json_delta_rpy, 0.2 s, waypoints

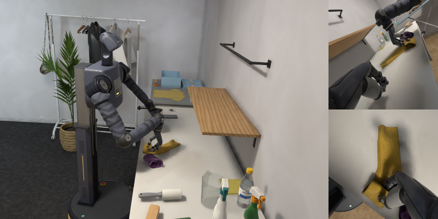R 356 -51 137, -63 -18 -75, 73 20 -66, 8, tips 15 36 124, 21 59 125, 4 59 125, -13 59 122, -27 58 109. L 350 240 156, 26 -29 -92, -63 68 -39, 0, tips 10 -43 121, 21 -48 125, 4 -52 126, -13 -51 122, -27 -53 109. Base. Camera 683 -1699 1042, -14 93 -35, 98 17 6

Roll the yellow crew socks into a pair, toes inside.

{"right": {"position": {"x": 3.7, "y": 0.7, "z": 0.7}, "rotation": {"roll": 1.4, "pitch": -4.9, "yaw": -0.1}, "grip": 0.17, "thumb": {"thumb_x": 0.0, "thumb_y": -5.5, "thumb_z": 0.0}, "index": {"index_x": 0.9, "index_y": 2.3, "index_z": -0.5}, "middle": {"middle_x": 0.5, "middle_y": 2.4, "middle_z": -0.5}, "ring": {"ring_x": 0.0, "ring_y": 3.4, "ring_z": 0.0}, "little": {"little_x": -0.1, "little_y": 4.9, "little_z": 0.4}}, "left": {"position": {"x": 0.2, "y": -1.3, "z": 0.2}, "rotation": {"roll": -0.1, "pitch": 0.0, "yaw": -0.1}, "thumb": {"thumb_x": -1.0, "thumb_y": -0.2, "thumb_z": -0.2}, "index": {"index_x": -0.4, "index_y": 1.2, "index_z": -0.7}, "middle": {"middle_x": -0.5, "middle_y": 1.5, "middle_z": -1.0}, "ring": {"ring_x": 0.0, "ring_y": -0.1, "ring_z": 0.0}}, "base": {"forward": 0.1, "left": 0.0, "turn_left": 0.0}}
